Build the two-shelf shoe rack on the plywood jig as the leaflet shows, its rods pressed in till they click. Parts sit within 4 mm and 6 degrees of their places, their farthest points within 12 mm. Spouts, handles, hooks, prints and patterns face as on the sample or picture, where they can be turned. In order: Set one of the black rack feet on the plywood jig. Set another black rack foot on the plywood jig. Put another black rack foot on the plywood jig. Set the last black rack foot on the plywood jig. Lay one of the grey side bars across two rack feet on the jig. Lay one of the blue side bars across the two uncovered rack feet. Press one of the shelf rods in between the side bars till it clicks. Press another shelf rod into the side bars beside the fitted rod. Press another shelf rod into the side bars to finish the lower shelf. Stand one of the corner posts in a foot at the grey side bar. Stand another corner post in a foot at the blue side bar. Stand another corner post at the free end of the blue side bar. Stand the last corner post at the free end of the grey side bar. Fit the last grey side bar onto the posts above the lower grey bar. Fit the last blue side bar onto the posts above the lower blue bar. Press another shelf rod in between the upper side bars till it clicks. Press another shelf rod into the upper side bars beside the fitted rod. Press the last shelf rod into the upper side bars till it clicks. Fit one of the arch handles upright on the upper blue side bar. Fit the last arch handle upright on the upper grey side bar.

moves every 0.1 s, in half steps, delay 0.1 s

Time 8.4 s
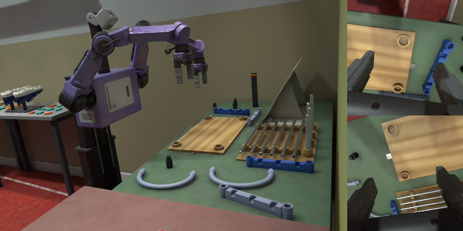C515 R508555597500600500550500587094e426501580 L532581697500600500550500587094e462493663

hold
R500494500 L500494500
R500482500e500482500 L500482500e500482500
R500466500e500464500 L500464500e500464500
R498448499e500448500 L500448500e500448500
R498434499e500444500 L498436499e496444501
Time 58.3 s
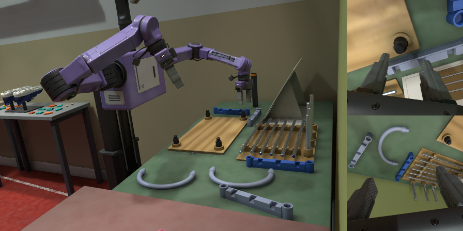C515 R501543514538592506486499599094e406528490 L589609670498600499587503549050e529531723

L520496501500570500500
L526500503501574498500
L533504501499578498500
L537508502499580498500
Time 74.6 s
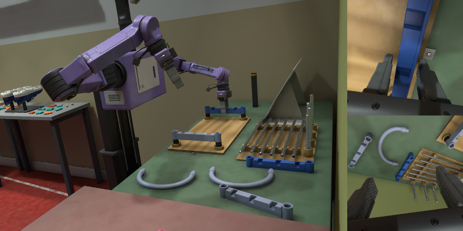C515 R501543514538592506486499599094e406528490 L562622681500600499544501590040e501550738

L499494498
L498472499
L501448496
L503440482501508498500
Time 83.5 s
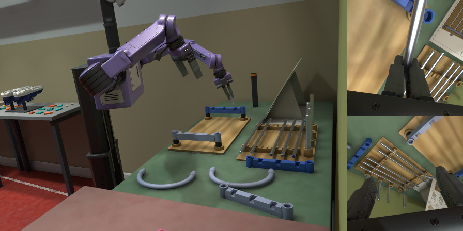C515 R523543556533592521448499585094e452528497 L571595659533594499594467496011e503517724

L501502504 B547503572
B546503569
B542503564
B536502556
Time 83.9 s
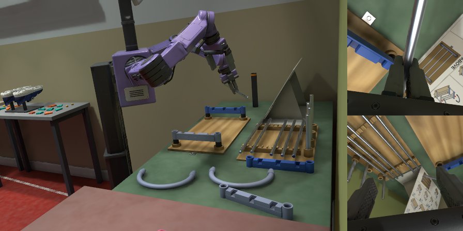C515 R557544582527592527431499572094e499528509 L582596693532594506593467516011e501517741

B528501542
B519501528
L495494495 B509501513
R492496492 L496494493
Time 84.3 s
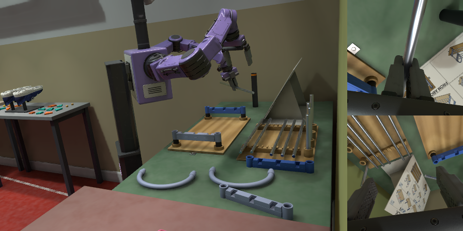C515 R572544598524592530423499564094e518528516 L585596711531595509591467526011e499517748

hold
R495498495
hold
hold
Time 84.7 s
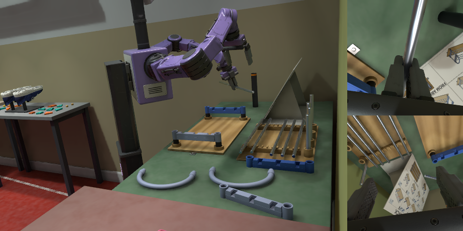C515 R572543597524592531423499564094e518528516 L584595710532594509591467526011e500517748

hold
hold
L499498498
hold
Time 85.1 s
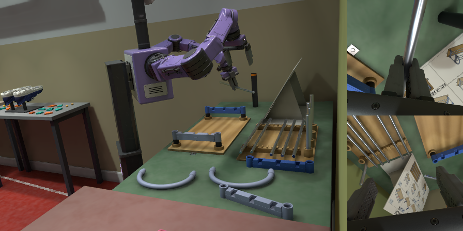C515 R572543598524592530423499564094e518528516 L585596711532594509591467526011e500517748

hold
hold
L481502485499510504500
L458506464499520510500
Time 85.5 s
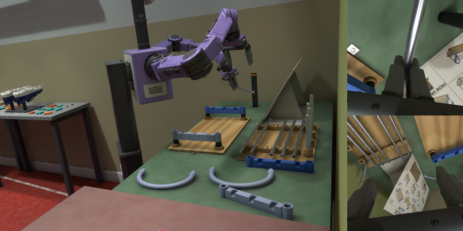C515 R572543598524592530423499564094e518528516 L585596711532594509591467526011e500517748

L431508440500528515500
L414512420502528515500e499490498
L403514407502528515500e502490494
L400516402502528515500e510490486
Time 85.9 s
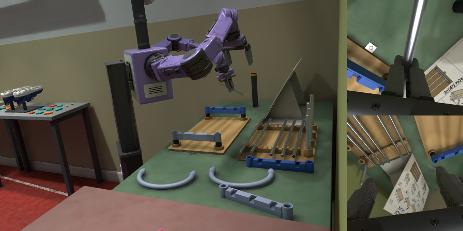C515 R572543598524592530423499564094e518528516 L574598700526596505596474512011e499515748

L401516398502528515500e517488478
L404516397502528515500e525488468
L405518393502528515500e532492459
L407520392502528515500e538496452
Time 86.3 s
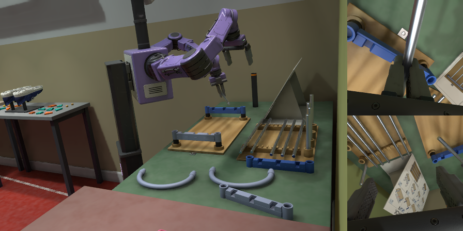C515 R572543598524592530423499564094e518528516 L557600683518598503598482496011e503513743

L410524390500530515500e542502445
L412526391501530513500e544506437
L414532391500530515500e546510432
L414534391498530514500e547522428
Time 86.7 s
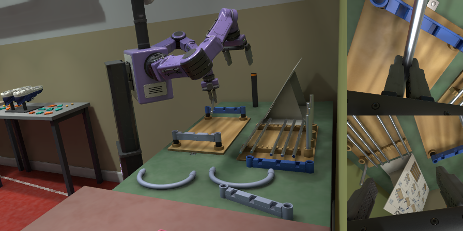C515 R572543598524592530423499564094e518528516 L542604665511599502597490479011e510514733

L415538394498530514500e545528425
L418540399499530512500
L428536414499526510500
L440530432497522510500
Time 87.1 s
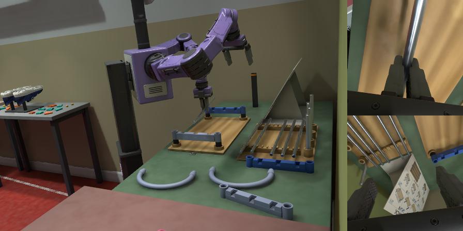C515 R572543598524592530423499564094e518527516 L528611648503600501593497462011e517518719

L464518459
L481510480
hold
hold
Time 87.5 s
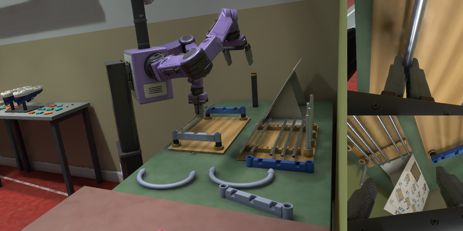C515 R572543597524592530423499564094e518527516 L522614640500600500590500456011e519520715

hold
hold
L499512502
L501526502502500501500e505522497
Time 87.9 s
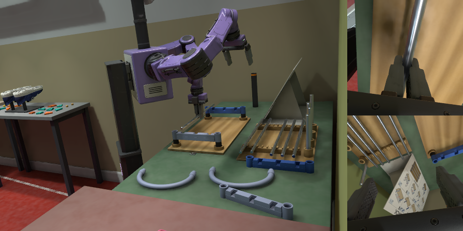C515 R572543598524592530423499564094e518527516 L522614640500600500590500456011e519520715

L499534502
L500534500
L500532500
L500532500
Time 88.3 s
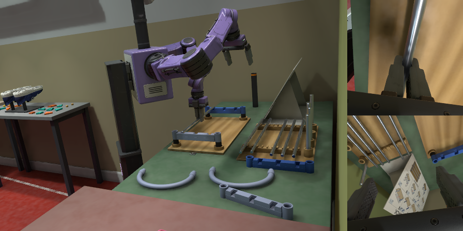C515 R572543598524592530423499564094e518527516 L522620641500600501590501456011e520524714

L500530500
L500526500
L499532502
L499536502
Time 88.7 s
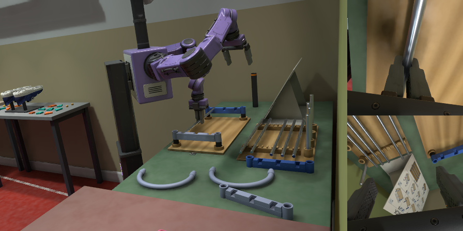C515 R571543598525592530423500564094e518527516 L522622640500600500590500456011e520525713

hold
hold
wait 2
L499534504
L499536504
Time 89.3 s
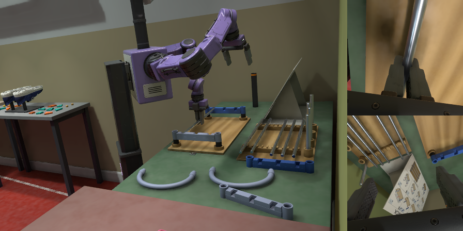C515 R571543598525592530423500564094e518527516 L522623640501600500590499455011e520526713

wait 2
L499518502e501516502
R508504500499500502460 L499504502500500500500
R518518501495496505460 L499500502
R529536500488492507468 L499500502500500500517
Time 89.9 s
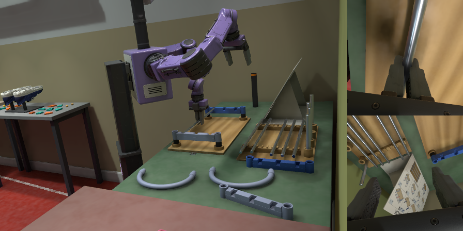C515 R572544597524592530423499564067e518528516 L522623640501600500590499455011e520526713

R546562498483490510500
R561580496478488511500 L500494500
R574592493481488509500 L500472500
R581598491481488509500 L501450502
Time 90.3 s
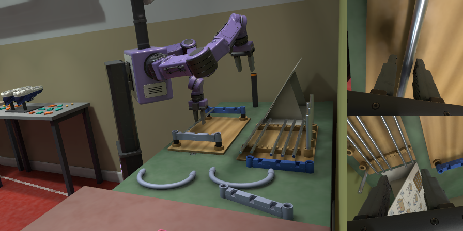C515 R582556597516596521419501558050e526528521 L522621640501600500590499456028e520525713

R581602491483490508500e548520538 L501436513499496502500e487460525
R581602491485490508500e549524540 L501434527499488504540e480458542
R579602493488492507500e549528542 L504430555495476505540e465456573
R578604494488492507500 L508424577492464508540e450456598
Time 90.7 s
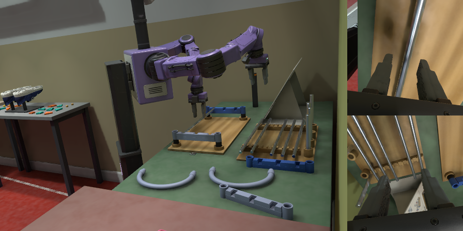C515 R595572595509599513415501553050e534531527 L522610644499600499592500461068e517518720

R577606498488494505500 L510418594489454509526e432456618
R575606500490492506500 L510416600487448509500e417460622
R572604501490492506500 L511416603485444508500e400466622
R566602500490492508500 L511418605484440506500e387474616
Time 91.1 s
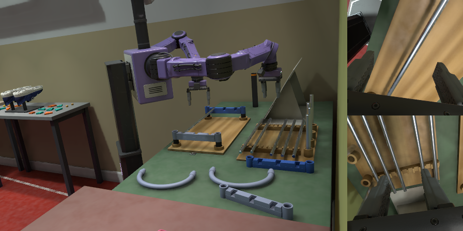C515 R607588595505600508413500550050e540534534 L524598658496600492599502484094e508512735

R554590500488492507500 L513418605484434506500e377484609
R542572499488492507500 L516420608483432502500
R525544501491494504500 L516420610484430500500
L515422612484430498500
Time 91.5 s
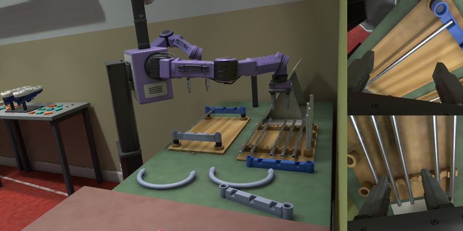C515 R616603595499600501411499545050e548540546 L527583678501598480597504526094e482509758

L516420610485430494500
L517420611488430492500
L517418611490432491500e382540536
L517416612492436490500
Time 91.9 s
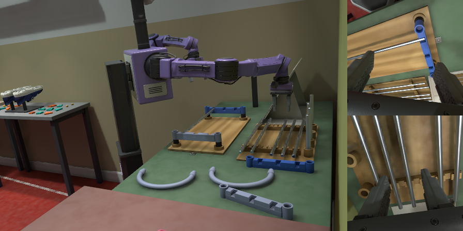C515 R616604595500600500410500545050e548541547 L529571694512596475582505557094e465511765

L515416612494438490500
L515414612497442489500
L513412611501444490500
L510412606501448490500
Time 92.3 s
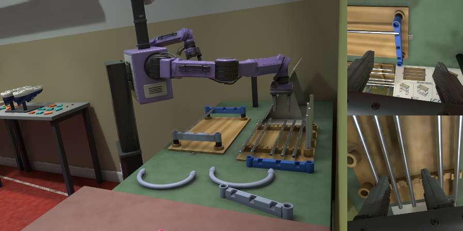C515 R617604595500600500410500545050e548541547 L532555715528594479554502584094e446519769

L510422592502454492500
L507438572502462494500
L506462547501476496500
L502480523
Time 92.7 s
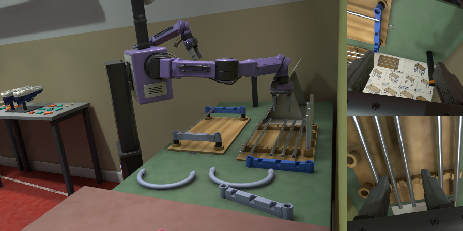C515 R617604595500600500411500545050e548541547 L533543728536592487534500594094e442521769

hold
hold
hold
hold
R489514478500500500481
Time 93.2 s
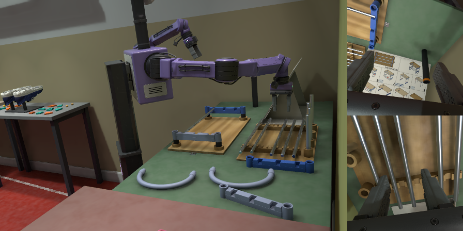C515 R617604595500600500411500545050e548541547 L533542729537592487532500595094e442521769

R479526457
R467540437
R465546430
R465554430
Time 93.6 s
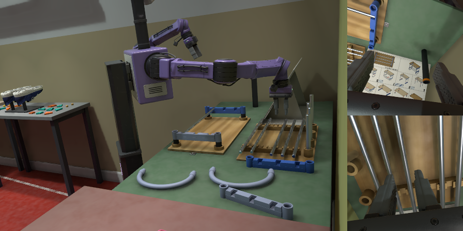C515 R613608588500600500410500545031e544542540 L534543729537592487532500595094e442521769

R469562440 L500500500500498500500
R479570461e479522478
R489576480e491530495
R498576493
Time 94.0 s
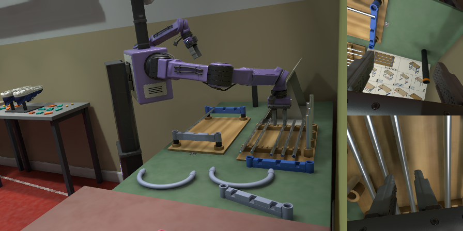C515 R608619579500600500411500545031e540545535 L533542729537592488531500595094e442521769

R501570498
R500558500
R500544500501500498500
R499526502
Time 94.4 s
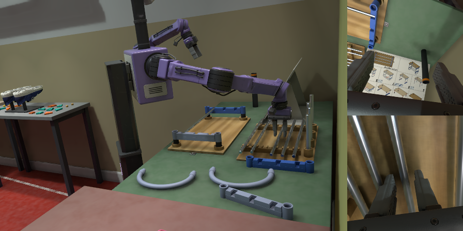C515 R608629578499600500411499545031e541548537 L534543729537592488531500595094e442521769

hold
hold
hold
R498500499500500500469
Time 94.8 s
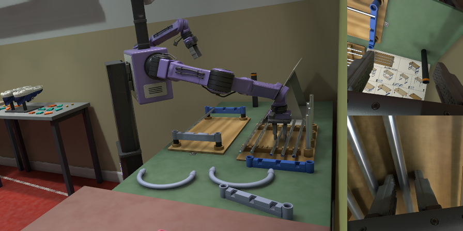C515 R608632579500600500410500544031e541549537 L534543729537592488531500595094e442521769

hold
hold
R501500498
hold
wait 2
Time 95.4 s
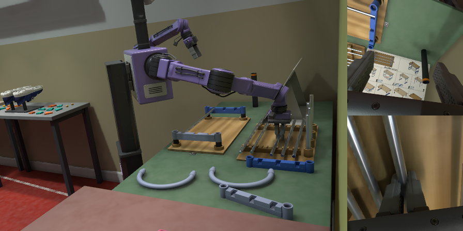C515 R608632578500600500410500544012e541549537 L533543729537592488531500595094e442521769

R498478501
R491458502
R471446509 L500500500
R444448516e471480461
R417444529e465480455
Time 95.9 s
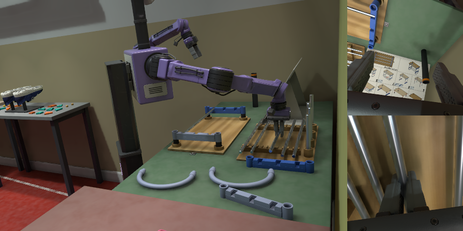C515 R607627579500600500410500545012e540547535 L534543729537592488531500595094e442521769

R400440539
R393436552
R392436560
R394442570
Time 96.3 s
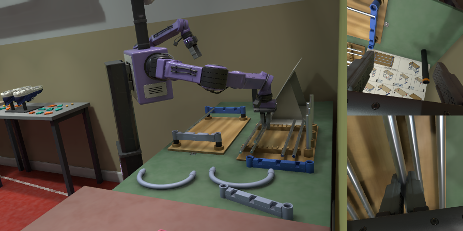C515 R590616586501600500410501545012e532542526 L534543729537592488531500595094e442521769

R395448579
R399460589e512494509
R401470595e523502521
R402484600
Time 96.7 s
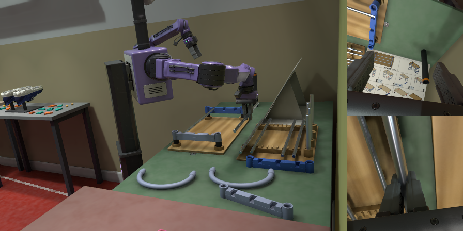C515 R573608599501600500410501545012e533540527 L534543729537592488531500595094e442521769

R402496602
R402510600
R403520598e550518566
R402530592e548526573
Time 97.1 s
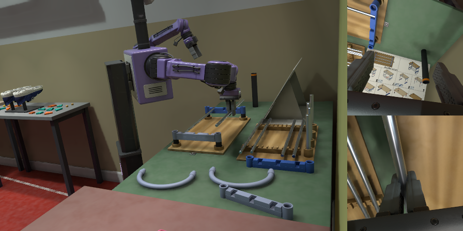C515 R558607614501600500411500545012e539541533 L534543729537592488531500595094e442521769

R402534585e545530579
R415534570e536528572
R431530556e527526559
R456520533
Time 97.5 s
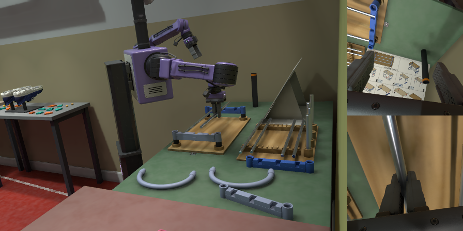C515 R543613629500600500411500545012e547545546 L534543729537592488531500595094e442521769

hold
hold
hold
hold
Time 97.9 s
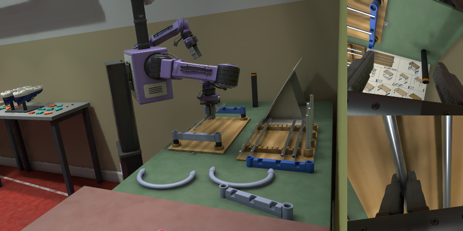C515 R537615633500600500410500545012e549547551 L534543729537592488531500595094e442521769

R500500500
R500506500
R500518500
R500526500
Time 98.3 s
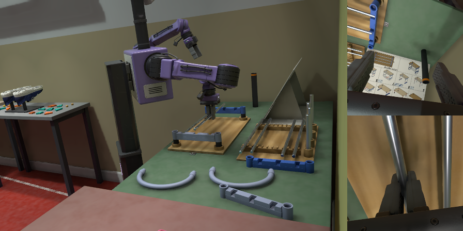C515 R537616633500600500410500545012e549547551 L534543729537592488531500595094e442521769

R500530500
R500528500
R500528500
R500526500
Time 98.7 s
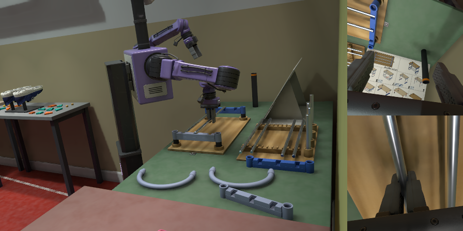C515 R537621633500600500410500545012e549550551 L534543729537592488531500595094e442521769

R500526500
R500524500
R500528500e495520503
R500532500
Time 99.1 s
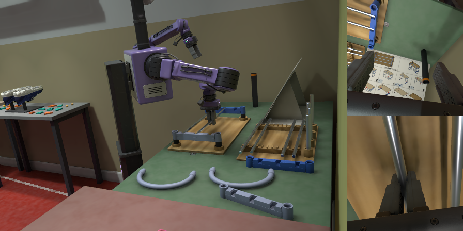C515 R537623633500600500410500544012e549551552 L533542729537592488531500595094e442521769

R500536500
R500538500
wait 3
R500520500
R500504500
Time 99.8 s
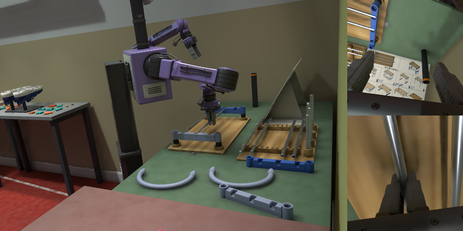C515 R537623633501600500410500544012e549551552 L533542729537592488531500595094e442521769

R500500500500500500500
R500500500500500500517
hold
hold
